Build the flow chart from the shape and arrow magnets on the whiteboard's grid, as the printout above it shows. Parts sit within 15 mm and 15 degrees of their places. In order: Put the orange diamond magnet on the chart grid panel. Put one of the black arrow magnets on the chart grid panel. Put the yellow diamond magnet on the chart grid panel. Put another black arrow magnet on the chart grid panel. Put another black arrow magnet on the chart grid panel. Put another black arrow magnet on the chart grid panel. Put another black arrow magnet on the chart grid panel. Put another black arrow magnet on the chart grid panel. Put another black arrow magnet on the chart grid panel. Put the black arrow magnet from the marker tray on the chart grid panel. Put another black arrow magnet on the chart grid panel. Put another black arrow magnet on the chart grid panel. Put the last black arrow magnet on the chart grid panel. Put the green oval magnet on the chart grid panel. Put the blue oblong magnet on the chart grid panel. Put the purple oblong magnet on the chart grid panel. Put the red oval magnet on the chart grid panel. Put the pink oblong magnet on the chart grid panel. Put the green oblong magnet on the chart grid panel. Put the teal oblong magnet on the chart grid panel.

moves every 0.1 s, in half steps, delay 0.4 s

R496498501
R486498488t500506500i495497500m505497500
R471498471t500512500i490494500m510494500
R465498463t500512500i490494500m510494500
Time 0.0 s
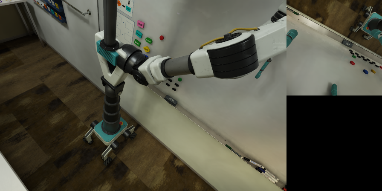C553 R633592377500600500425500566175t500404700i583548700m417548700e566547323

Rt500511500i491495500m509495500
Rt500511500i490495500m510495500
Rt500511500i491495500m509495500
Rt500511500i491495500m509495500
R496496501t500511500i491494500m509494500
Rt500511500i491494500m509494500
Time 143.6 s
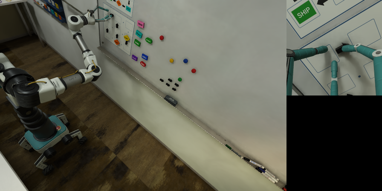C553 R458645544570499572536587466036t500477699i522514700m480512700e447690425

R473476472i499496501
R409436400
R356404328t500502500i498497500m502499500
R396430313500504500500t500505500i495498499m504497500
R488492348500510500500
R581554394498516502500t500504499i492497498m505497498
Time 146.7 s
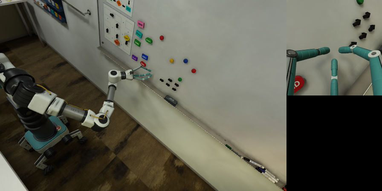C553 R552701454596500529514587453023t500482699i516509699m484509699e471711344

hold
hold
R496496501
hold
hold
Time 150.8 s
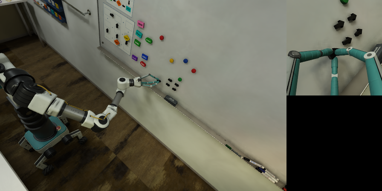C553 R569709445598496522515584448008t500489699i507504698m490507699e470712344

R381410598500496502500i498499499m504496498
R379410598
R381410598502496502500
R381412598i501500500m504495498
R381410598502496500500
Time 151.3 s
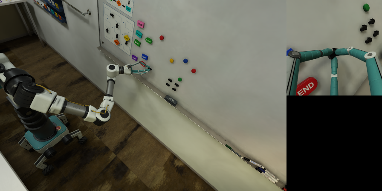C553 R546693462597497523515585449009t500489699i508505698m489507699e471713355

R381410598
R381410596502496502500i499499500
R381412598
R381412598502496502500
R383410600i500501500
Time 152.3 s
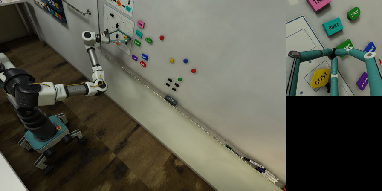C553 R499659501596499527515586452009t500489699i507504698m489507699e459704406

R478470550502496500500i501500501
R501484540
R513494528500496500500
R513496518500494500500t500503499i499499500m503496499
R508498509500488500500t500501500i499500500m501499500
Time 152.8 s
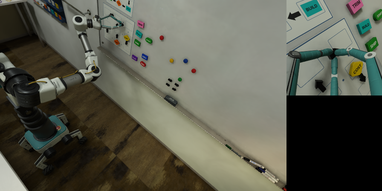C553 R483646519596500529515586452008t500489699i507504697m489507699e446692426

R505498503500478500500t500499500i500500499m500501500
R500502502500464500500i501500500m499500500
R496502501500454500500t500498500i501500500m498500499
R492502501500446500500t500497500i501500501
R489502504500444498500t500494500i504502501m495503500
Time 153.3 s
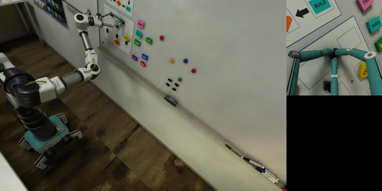C553 R485645524594500533516587453010t500489699i508505698m488508700e444690428

R489502504500450498500t500491500i507504500m493504500
R490502502500458498500i506504500
R494500501500472500500t500496500m497501500
Ri501502501
hold
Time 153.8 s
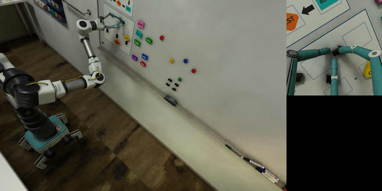C553 R483645525582500558529587460021t500484699i516509699m485509699e454696416

Ri498501502
hold
Ri496500501
R503502506i496499501
R506502509i496499501
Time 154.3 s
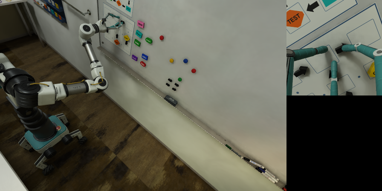C553 R481645526570499572536587466036t500477699i524513699m480512699e460699408

R508500511i495499501
R508498513
R473476474i496498500
R410438402i496497501
R357404330t500502500i499498500m501500500
R394428313500504498500t500505500i502500499m503498500
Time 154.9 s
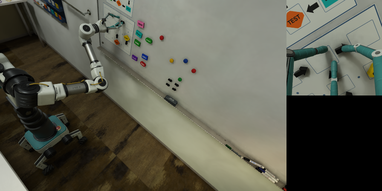C553 R481644525570499571536587466035t500477699i521513699m480512699e460699408

R486490350498512500500i503501499
R578548399498518500500i502501500m503498501
R618568419498520502500t500503499i493496499m504498499e535556386
R624570421500520500500t500500501i499499500m501500500e530556379
R623568424500520500500t500499500e525552376
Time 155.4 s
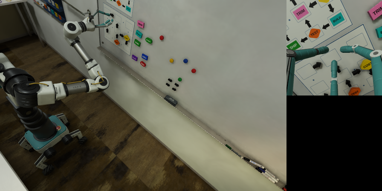C553 R465633502570499572537587466029t500480699i519511699m482510699e462695407

R625572425500520500500i500500501e521544375
R625572427500520500500e515538376
R625572425500520500500e509530379
R623570428500520500500i499499500e506524383
R625570427500520498500e503518388
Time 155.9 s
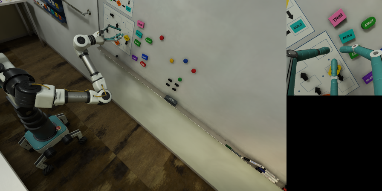C553 R489647485578500562531587461026t500482699i518511699m484509699e469704386

R625570427500518498500e498514397
R625570427500518500500
R625570425500518500500
R625570425500520500500
R625570425500520500500
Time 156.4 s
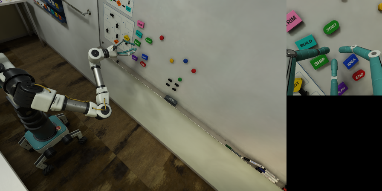C553 R516661470586500551525587457024t500481699i516509700m484509699e472710362

R625570427500520500500
R625570427500520500500
R627570427500518500500
R625570427500518500500
R620566430500518500500
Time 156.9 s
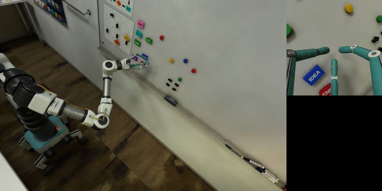C553 R543676455592500539520587454024t500481699i516509700m484509699e471711345

R609560436500516500500
R588548448500514500500
R568536460500510500500
R540522475
R520510486500504500500
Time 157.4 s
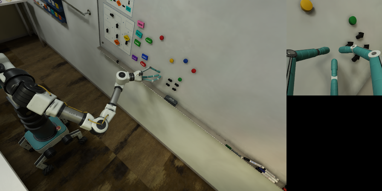C553 R570691440596500527513587452024t500481699i516509700m484509699e470711338

hold
hold
hold
R517496507495500495500
R537498516490500490500
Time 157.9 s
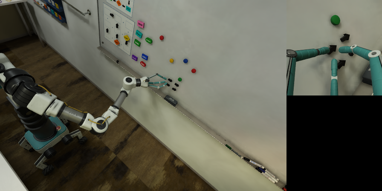C553 R581698433598500522511587452024t500481699i516509700m484509699e469712338

R544498521
R536498522
R523496518
R515494516500500498500
R508496511
hold
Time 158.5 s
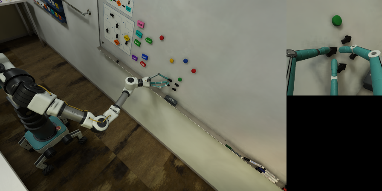C553 R586698435598497521513585448024t500481699i516509700m484509699e470712343

Rm499499501
Rt500498502
Rt500497502
Rm498498501
Rt500496502
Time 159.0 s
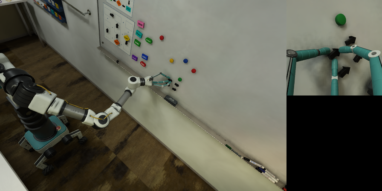C553 R590697438598496521515584448023t500483698i516509700m485510699e471712347

Rt500495502m497498501
Rt500503501i495497500m504496500
Rt500504500
Rt500505500i495497500m505497500
Rt500501500i498499499m501498499
Rt500504498i494497497m506495497
Rt500505498i492496497m508493496
R495498497i494497498
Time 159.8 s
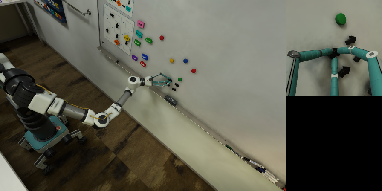C553 R590698438598496521515584448013t500488699i512507700m489507700e471712347

R488498490
R478496479
R470496467t500504499i499500500m505496498
R470494467i502501501m504495498
hold
R488496492m504494498
R494496499t500503499m503494499
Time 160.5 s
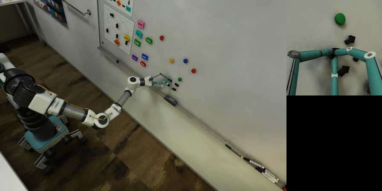C553 R589698437598496521514584448007t500489699i506503697m490507699e470712346

hold
Ri499500499m503495498
Rm504495498
hold
R485492507
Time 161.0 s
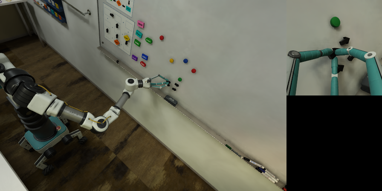C553 R586698433598496521515584448009t500488699i508504698m490507699e470712340

R465482518
R434468538500498500500
R402452558
R382442578502498502500
R373438589502498502500
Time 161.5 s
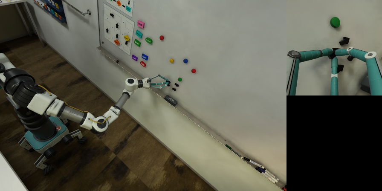C553 R586698433598496521515584448009t500488699i507504697m489507699e470712340

R375436597502498502500
R377434599500496502500
R377434601
R377434601500496502500
R377434601
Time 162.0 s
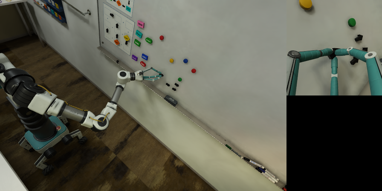C553 R568690444597497522515585449009t500488699i507504697m489507699e470714345

R377436601502498500500
R379436600502498500500
R377436601502496500500
R379434600
R377434601502496502500
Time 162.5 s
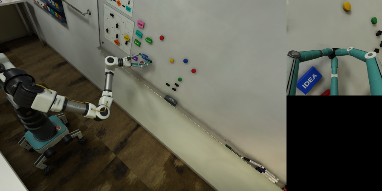C553 R546678462597498524515585449009t500488699i507504697m489507699e469716365

R377436601
R377434601
R378436603500496502500
R380434604
R388438605500496502500
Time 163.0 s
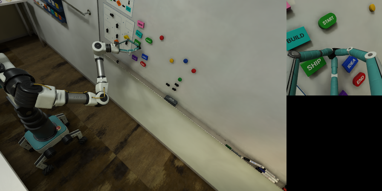C553 R519665484596498526515586451009t500488699i507504697m489507699e463713390

R400440603
R417450592502496500500
R436458578
R462472559
R490482546
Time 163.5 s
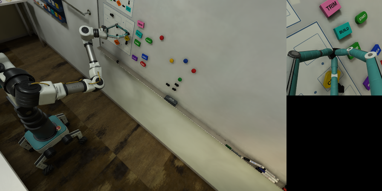C553 R495653505596499528515586451009t500488699i507504697m489507699e451704416

R508492533500496500500
R514496522
R511498514500490500500t500502499m502498499
R507498507500484500500t500499500m500500501
R501500504500472500500i501501500m499500500
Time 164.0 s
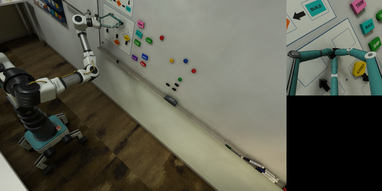C553 R483645521596499529515587452009t500488699i507504697m489507699e441695429

R496500501500458500500t500498500i501500500
R494502501500450500500t500497500i502500500m498500499
R490500502500444500500t500497500i501500500m497501499
R488500502500446500500t500492500i506503501m493504500
R488500502500454500500t500492500i506504501m493504500
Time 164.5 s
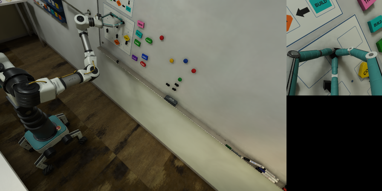C553 R485645524593500537519587454011t500488699i508506697m488508700e443695427

R490500502500466500500i505503502
Ri503502502
hold
hold
hold
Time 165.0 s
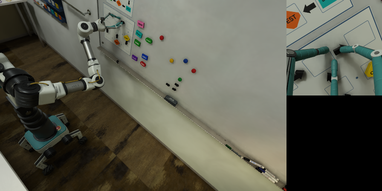C553 R482645525575500566533587463031t500479699i520511698m482511699e453703414

Ri498499501
R501500506
R503500508i497498501
R508502509i497498501
R510500510i497498501
R500492498i497497501
R444458437i497497501e507498491
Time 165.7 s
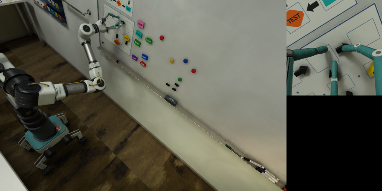C553 R481645526570500571536587465036t500477699i523513699m480512699e455704411

R376416361e508486499
R350420327499496506500i497498499e512474498
R392488373500498524500t500504499i493496497m506496498e507492495
R460574448499500541500t500500501i500501500m500499501
R507628503499502553500t500501500i499500500m501499500
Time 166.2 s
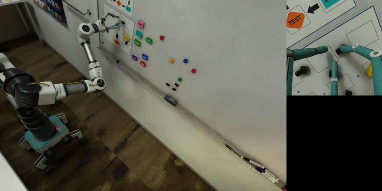C553 R479643522570500571535587465033t500477699i519511700m480512699e456703410

R520642519500504557500t500500501i504502501m499501501
R520642523500506557500
R522644523500508557500e454578494
R523646526500510557500e452576494
R523646526500512557500e451570496
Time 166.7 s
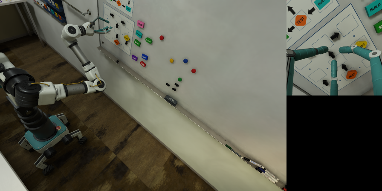C553 R464649504567514572517592466028t500478699i516510699m482510699e456705410

R523644526497516555500e453562496
R525644526497518553500e453554498
R525644526495520554500e453548500
R525642526495520552500e456542502
R523634524494520548500e460532505
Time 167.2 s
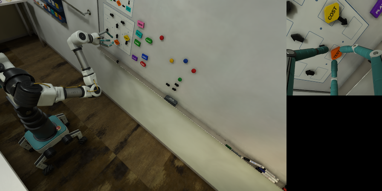C553 R469680509561541568478591466030t500479700i518510699m482511699e447720408

R520616521495518539500e467524506
R515592518495516531500
R510564510498512523500
R503534506498508513500
R498514502
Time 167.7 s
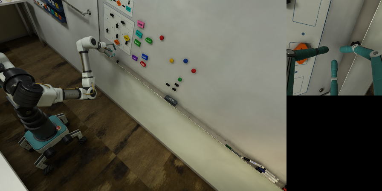C553 R474710514550563559442575468030t500479700i518510699m482511699e438730408

hold
hold
hold
R498496498508512509500t500503500i498499500m502499500
R497498496518526519500t500504499i496498499m503498499
